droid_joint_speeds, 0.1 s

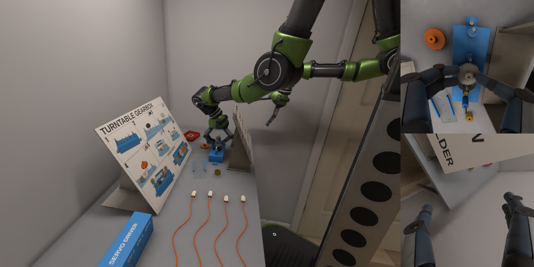R joints -15 -31 119 0 -83 0, 357 -146 172, 68 19 -71, 68 18 71, 126, tips 0 -75 146, 12 74 147, -12 74 147. L joints -9 8 66 29 -103 36, 436 100 52, 5 -10 -99, -87 -49 0, 26, tips 0 22 129, 12 -20 130, -12 -21 131. Torso joints 827. Base. Camera -22 749 443, 61 -69 -39, -75 -66 1

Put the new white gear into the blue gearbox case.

[-0.01, 0.00, 0.00, 0.00, 0.00, 0.01, 0.00, 0.000, 0.000, 0.000, 0.000, 0.000, 0.000, 0.000, 0.000, 0.000, -0.02, 0.02, -0.11, 0.00, 0.08, -0.03, 0.91, 0.000, 0.000, 0.000, 0.000, 0.000, 0.000, 0.000, 0.000, 0.000, -0.001, 0.000, 0.000, 0.00]
